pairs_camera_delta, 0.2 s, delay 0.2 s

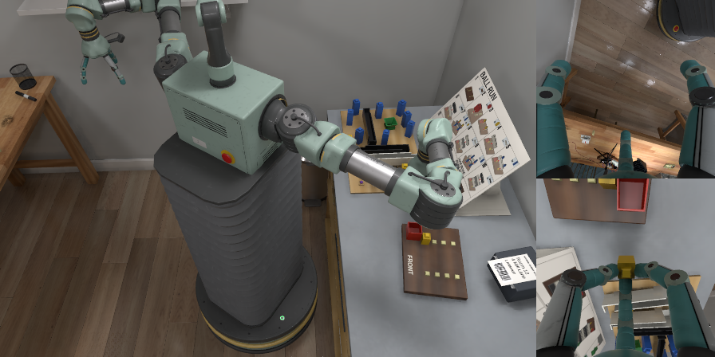R 459 39 1308, 7 67 74, -80 -40 44, 13, tips 0 -18 145, 16 10 146, -5 3 144. L -577 -376 1529, 7 64 76, 81 41 -42, 142, tips 0 82 147, 71 -41 147, -71 -41 147. Base. Camera 1170, -7 -64 -77

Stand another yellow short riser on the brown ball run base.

R: position x=-2 y=+92 z=-72 rotation rx=-1.2 ry=+0.6 rz=+1.1 grip=-13 thumb thumb_x=+0 thumb_y=+12 thumb_z=-6 index index_x=-13 index_y=-13 index_z=-9 middle middle_x=+7 middle_y=-4 middle_z=-4 | L: position x=+0 y=+0 z=+0
